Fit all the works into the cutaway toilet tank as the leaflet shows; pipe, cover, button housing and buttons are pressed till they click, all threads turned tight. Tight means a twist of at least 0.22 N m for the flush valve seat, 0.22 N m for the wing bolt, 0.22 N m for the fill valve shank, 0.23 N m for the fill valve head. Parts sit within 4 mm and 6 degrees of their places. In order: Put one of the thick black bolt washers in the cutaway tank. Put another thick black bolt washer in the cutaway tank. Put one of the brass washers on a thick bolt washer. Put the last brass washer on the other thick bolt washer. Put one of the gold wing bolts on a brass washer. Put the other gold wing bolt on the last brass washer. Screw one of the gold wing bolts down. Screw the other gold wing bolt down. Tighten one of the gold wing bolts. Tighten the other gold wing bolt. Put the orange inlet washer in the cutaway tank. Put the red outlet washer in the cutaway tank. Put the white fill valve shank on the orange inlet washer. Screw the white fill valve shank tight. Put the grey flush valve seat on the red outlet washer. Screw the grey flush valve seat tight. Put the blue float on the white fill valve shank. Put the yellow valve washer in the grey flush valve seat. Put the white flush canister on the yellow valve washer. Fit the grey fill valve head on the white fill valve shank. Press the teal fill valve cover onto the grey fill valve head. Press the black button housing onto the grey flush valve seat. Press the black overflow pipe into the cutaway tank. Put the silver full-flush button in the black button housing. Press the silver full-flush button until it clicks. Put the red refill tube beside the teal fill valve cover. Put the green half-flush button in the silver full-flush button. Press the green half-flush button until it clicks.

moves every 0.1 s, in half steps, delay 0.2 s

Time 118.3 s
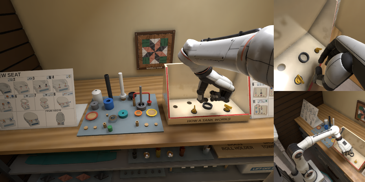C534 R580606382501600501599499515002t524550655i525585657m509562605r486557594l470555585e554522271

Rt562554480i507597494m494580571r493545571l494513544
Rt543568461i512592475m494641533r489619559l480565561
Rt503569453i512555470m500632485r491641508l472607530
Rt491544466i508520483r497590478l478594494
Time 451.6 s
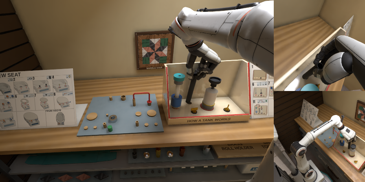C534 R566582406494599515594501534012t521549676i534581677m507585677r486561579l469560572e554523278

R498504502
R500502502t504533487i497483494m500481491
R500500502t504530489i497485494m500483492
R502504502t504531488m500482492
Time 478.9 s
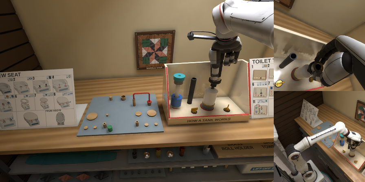C534 R587577396512599494547500588032t522540676i533593678m508595677r485561579l469560572e554522267

R500510500
R500510498
R500510498500500500500
R500512498502500500500
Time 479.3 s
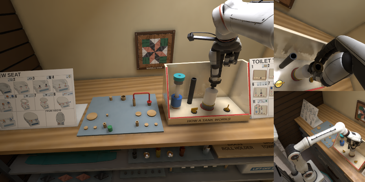C534 R587578397512599495547499588032t522540676i533592678m508595677r485561579l469560572e554522266

R500512498502500500500
R500512498502500500500
R500512498502500500500
R500512498502502500500
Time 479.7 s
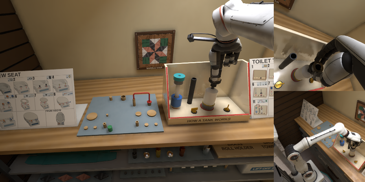C534 R587578396512599497547497588032t522540676i533592678m508595677r485561579l469560572e554522265

R500510498502502500500
R500508500
R502506500
R502506498500500500500
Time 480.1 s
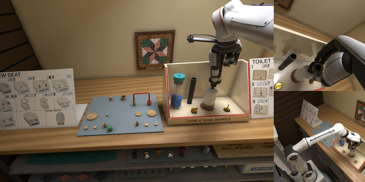C534 R587578396513599499548495588032t521540676i533592678m508595677r485561579l469560572e553523263

hold
R498504500
hold
R500504500
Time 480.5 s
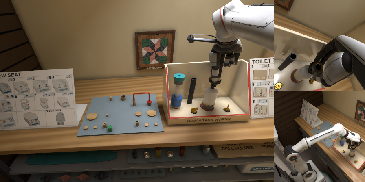C534 R587578396513599499548495588032t521540676i533592678m508595677r485561579l469560572e553523263

R502502502
R500504502
R500508500
R500508500
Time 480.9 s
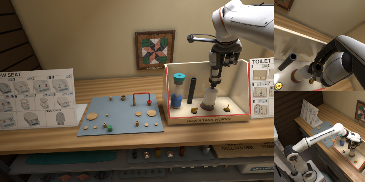C534 R587578397513599499548495588032t521540676i533592678m508595677r485561579l469560572e554523264

R500508500
hold
R504506502
hold
R504506500
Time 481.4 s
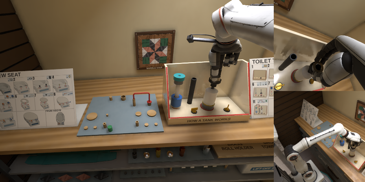C534 R587578397512599499548495588032t521539676i533592678m508595677r485561579l469560572e554523264

R504502498t500513498m501495499
hold
R502506500
R502508500
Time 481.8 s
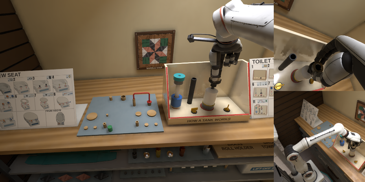C534 R587578397512599499548495588032t521539677i533592678m509595677r485561579l469560572e553523264

R502510500
R500510500
R502508498
R504506496
hold
